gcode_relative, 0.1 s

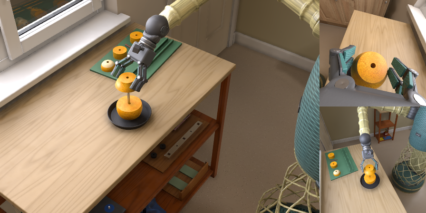R 814 58 180, 28 66 -70, 92 -39 0, 94. Camera 231 1165 1195, 28 -68 -67, -93 -38 0

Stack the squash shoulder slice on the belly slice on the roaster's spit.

G91 G1 X-0.4 Y0.4 Z-7.0 A0.0 B0.0 C0.0 S88.0
